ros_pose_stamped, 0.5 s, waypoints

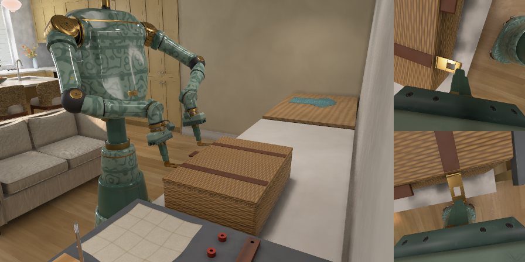R 407 -100 947, 25 1 -97, 7 -100 0, 0. L 389 181 949, 26 2 -96, -96 -7 -26, 0. Base. Camera 1113 -931 1405, -53 80 -30, 84 55 -1
right_pose: {position: {x: 0.4070, y: -0.0996, z: 0.9466}, orientation: {x: -0.991, y: -0.036, z: -0.127, w: 0.002}}
right_gripper: {position: 0.0000}
left_pose: {position: {x: 0.3887, y: 0.1805, z: 0.9488}, orientation: {x: -0.727, y: 0.674, z: -0.091, w: 0.097}}
left_gripper: {position: 0.0000}
base: {forward: 0.0000, left: 0.0000, turn_left: 0.000}

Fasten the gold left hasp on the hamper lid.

right_pose: {position: {x: 0.4062, y: -0.0999, z: 0.9339}, orientation: {x: -0.985, y: -0.036, z: -0.168, w: 0.003}}
left_pose: {position: {x: 0.3884, y: 0.1812, z: 0.9357}, orientation: {x: -0.722, y: 0.670, z: -0.115, w: 0.128}}
left_gripper: {position: 0.0002}
base: {forward: -0.0001, left: 0.0000, turn_left: 0.000}
